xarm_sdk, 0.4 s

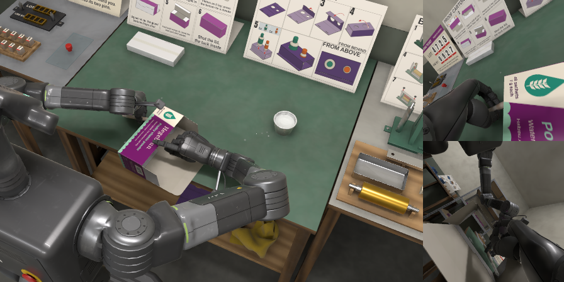R 447 -64 851, 19 82 -54, -25 57 78, 0, tips 32 78 95, 29 110 121, 5 40 64, -10 38 59, -22 37 54. L 525 93 829, 0 0 -100, -93 -37 0, 9, tips 14 -35 124, 24 -58 125, 6 -59 125, -10 -42 56, -22 -42 51. Base. Camera -232 -493 1976, 54 24 -81, 42 -91 1
right.set_servo_cartesian([446.5, -64.1, 850.6, 124.9, 18.1, 179.4])
right.set_gripper_position(0)
right.move_thumb(32.3, 78.0, 94.6)
right.move_index(28.7, 109.8, 121.1)
right.move_middle(5.4, 40.4, 64.2)
right.move_ring(-9.9, 37.5, 58.7)
right.move_little(-22.3, 37.1, 54.1)
left.set_servo_cartesian([524.6, 92.7, 828.7, -180.0, 0.0, -68.1])
left.set_gripper_position(76)
left.move_thumb(14.5, -34.5, 124.3)
left.move_index(23.7, -57.6, 125.2)
left.move_middle(5.6, -58.6, 125.0)
left.move_ring(-10.1, -42.4, 56.1)
left.move_little(-21.8, -41.6, 50.6)
base.move(0.0, 0.0, 0.0)

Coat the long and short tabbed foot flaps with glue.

right.set_servo_cartesian([446.6, -65.2, 845.6, 126.0, 18.4, 179.7])
right.move_thumb(32.7, 78.1, 95.3)
right.move_index(29.3, 96.4, 124.6)
right.move_middle(5.4, 40.4, 64.1)
right.move_ring(-9.8, 37.9, 59.1)
right.move_little(-22.2, 37.1, 54.0)
left.set_servo_cartesian([524.5, 92.2, 829.5, -180.0, 0.0, -68.0])
left.set_gripper_position(0)
left.move_thumb(17.0, -45.7, 121.1)
left.move_index(23.2, -53.8, 124.0)
left.move_middle(6.0, -51.9, 121.9)
left.move_ring(-10.5, -41.9, 56.8)
left.move_little(-21.1, -40.7, 51.3)
base.move(0.1, 0.0, 0.0)
